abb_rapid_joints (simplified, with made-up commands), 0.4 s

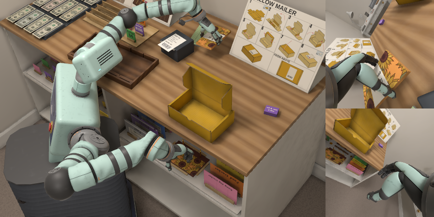R joints 77 138 -44 127 147 -59 10, 429 -352 971, -1 0 -100, 91 41 -1, 56, tips 13 5 104, 18 74 105, 3 73 105. L joints 98 75 -64 62 130 -75 -23, 714 374 885, 13 12 -98, -68 73 0, 81, tips 13 8 104, 18 -85 105, 4 -85 105. Torso joints 86. Base. Camera 322 -1284 2230, 6 69 -72, 98 -16 -8
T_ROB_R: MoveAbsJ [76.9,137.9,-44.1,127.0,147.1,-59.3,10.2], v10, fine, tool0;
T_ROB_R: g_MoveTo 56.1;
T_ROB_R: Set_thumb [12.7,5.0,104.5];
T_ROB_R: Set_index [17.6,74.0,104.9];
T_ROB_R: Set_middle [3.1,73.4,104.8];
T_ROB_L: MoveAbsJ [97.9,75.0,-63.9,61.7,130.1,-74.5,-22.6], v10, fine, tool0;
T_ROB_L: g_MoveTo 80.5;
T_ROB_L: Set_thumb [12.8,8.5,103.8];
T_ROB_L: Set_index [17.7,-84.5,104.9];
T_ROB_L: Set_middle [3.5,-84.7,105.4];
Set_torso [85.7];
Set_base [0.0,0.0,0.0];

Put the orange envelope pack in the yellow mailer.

T_ROB_R: g_MoveTo 56.5;
T_ROB_R: Set_thumb [12.8,5.0,104.4];
T_ROB_R: Set_index [17.5,73.5,104.9];
T_ROB_R: Set_middle [3.2,72.9,104.8];
T_ROB_L: MoveAbsJ [99.2,75.6,-63.7,62.7,130.4,-76.2,-20.6], v40, fine, tool0;
T_ROB_L: g_MoveTo 65.0;
T_ROB_L: Set_thumb [12.8,-12.5,106.8];
T_ROB_L: Set_index [17.6,-71.2,106.9];
T_ROB_L: Set_middle [3.5,-77.7,105.5];
Set_base [0.0,0.1,0.0];
